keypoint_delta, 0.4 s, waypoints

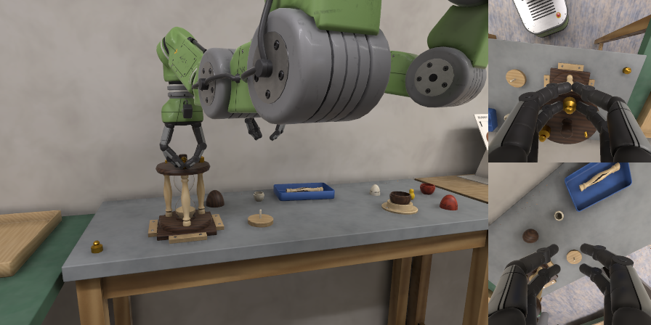R 64 106 947, -1 100 0, 95 0 -31, 32, tips 19 -24 146, 18 24 146, -18 24 146, -18 -23 146. L -140 146 736, 1 100 1, -95 1 -30, 0, tips 19 10 143, 18 -5 142, -18 -17 146, -18 17 146. Base. Camera 334, 0 20 98, 100 1 0

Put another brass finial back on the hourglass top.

R500501500496499501504499498t500499500i500500500m500499500r500500500 L485500503501500515496500481t500499500i500501499m500514495r500487495
